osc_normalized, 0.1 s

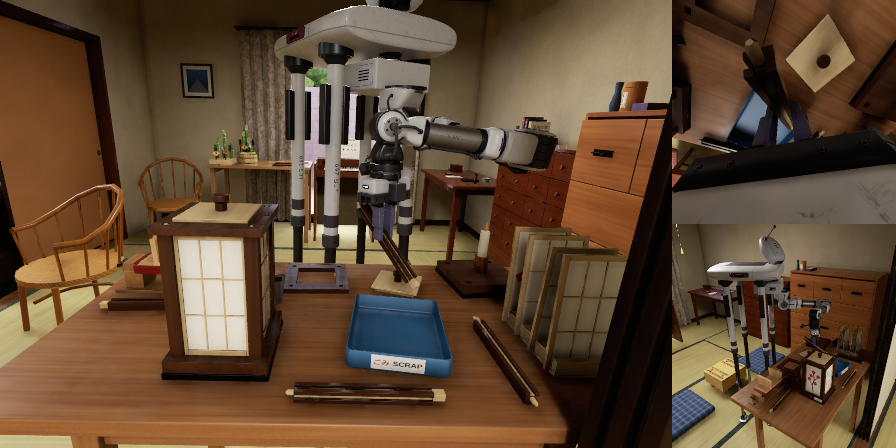R 497 -245 158, 3 0 -100, -15 99 0, 19. Base. Camera 1080 -710 386, -83 49 -27, 50 86 3

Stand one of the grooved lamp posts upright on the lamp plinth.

[-0.019, 0.142, 0.033, -0.031, 0.105, 0.149, 0.98, 0.000, 0.000, 0.000]
